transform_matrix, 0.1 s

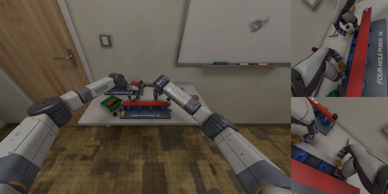R 716 -74 55, 0 0 -100, 100 -4 0, 43, tips 13 18 124, 23 76 125, 6 76 125, -10 40 62, -22 40 55. L 716 85 54, 0 1 -100, -67 74 1, 43, tips 16 -17 124, 24 -76 126, 6 -75 125, -10 -40 64, -22 -40 58. Base. Head 0 38. Camera 137 1 528, 79 0 -62, 0 -100 0
right matrix: 0.043 0.999 -0.004 0.716 0.999 -0.043 -0.003 -0.074 -0.004 -0.004 -1.000 0.055; gripper: 0.043; thumb: 0.013 0.018 0.124; index: 0.023 0.076 0.125; middle: 0.006 0.076 0.125; ring: -0.010 0.040 0.062; little: -0.022 0.040 0.055
left matrix: -0.745 -0.667 -0.005 0.716 -0.667 0.745 0.006 0.085 0.000 0.008 -1.000 0.054; gripper: 0.043; thumb: 0.016 -0.017 0.124; index: 0.024 -0.076 0.126; middle: 0.006 -0.075 0.125; ring: -0.010 -0.040 0.064; little: -0.022 -0.040 0.058
base: 0.000 0.000 0.000
head: 0.003 0.666

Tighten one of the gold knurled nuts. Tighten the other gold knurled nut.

right matrix: -0.306 0.952 -0.001 0.715 0.952 0.306 -0.004 -0.075 -0.003 -0.003 -1.000 0.055; gripper: 0.042; thumb: 0.015 0.019 0.124; index: 0.024 0.075 0.125; middle: 0.006 0.075 0.125; ring: -0.010 0.040 0.063; little: -0.022 0.039 0.059
left matrix: -0.468 -0.884 -0.001 0.715 -0.884 0.468 0.005 0.084 -0.004 0.003 -1.000 0.054; gripper: 0.041; thumb: 0.015 -0.018 0.124; index: 0.024 -0.075 0.126; ring: -0.010 -0.040 0.066
